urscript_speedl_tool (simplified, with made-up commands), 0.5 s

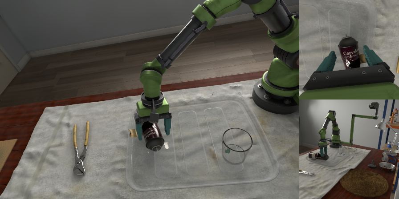R -85 541 390, -14 97 -21, -96 -19 -23, 86. Camera 615, -13 69 71, 98 18 0

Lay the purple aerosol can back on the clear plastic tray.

speedl(in_tool([-0.003, -0.028, -0.164, -0.29, 0.01, -0.05]), a=5)
rq_move(1)
